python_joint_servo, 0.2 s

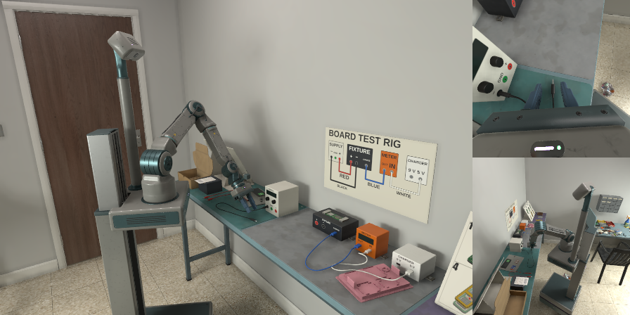R joints -67 58 -43 129 5 -1 -99, 478 86 63, 42 -41 -81, -70 -71 -1, 38. Torso joints 599. Base. Camera 332 -1324 701, 6 97 -26, 100 -7 -4
arm.servo_j([-1.172, 1.012, -0.759, 2.251, 0.083, -0.025, -1.721])
arm.gripper.move(0.038)
torso.move(0.599)
base.move(0.000, 0.000, 0.000)

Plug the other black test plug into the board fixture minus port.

arm.servo_j([-1.166, 1.050, -0.745, 2.227, 0.120, 0.009, -1.677])
